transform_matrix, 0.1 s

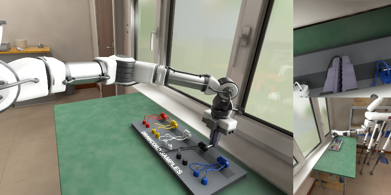R 855 -131 55, 0 1 -100, -12 -99 -1, 4. Base. Camera 319 -412 452, 55 75 -37, 81 -58 3
matrix: 0.993 -0.120 -0.003 0.855 -0.120 -0.993 0.007 -0.131 -0.004 -0.007 -1.000 0.055; gripper: 0.004
base: 0.000 0.000 0.000

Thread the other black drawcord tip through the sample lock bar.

matrix: 0.993 -0.121 -0.004 0.849 -0.121 -0.993 0.008 -0.131 -0.005 -0.007 -1.000 0.055; gripper: 0.000
